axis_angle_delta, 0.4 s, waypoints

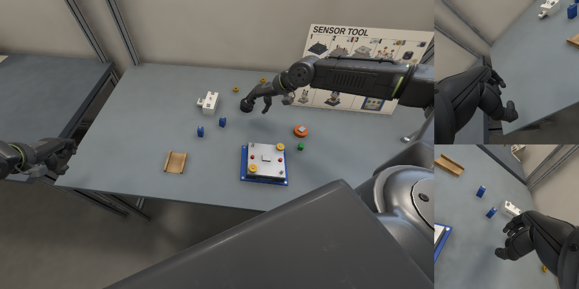R 484 -339 107, -2 0 -100, 80 60 -1, 36, tips 13 15 105, 18 64 105, 3 64 105, -11 63 102, -23 66 92. L 491 256 132, 0 0 -100, -92 40 0, 20, tips 14 -17 90, 14 -62 92, 5 -36 62, -9 -34 55, -18 -32 50. Base. Head -23 57. Camera 117 -28 584, 50 -21 -84, -39 -92 0

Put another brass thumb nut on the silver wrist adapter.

right position: 13.3 1.3 -1.0; rotation: -0.10 -0.18 0.98 2.9; thumb: -0.1 0.0 0.0; index: 0.0 0.0 0.0; middle: 0.0 0.0 0.0; ring: 0.0 -0.1 0.0; little: 0.0 -0.1 0.0
left position: 0.0 0.0 0.0; rotation: -0.92 0.40 -0.04 0.2; gripper: 2.0; thumb: 0.0 0.1 0.1; index: 0.1 0.0 0.0; middle: 0.0 0.0 0.0; ring: 0.0 0.0 0.0; little: 0.1 0.0 -0.1
base: 0.0 0.0 0.0
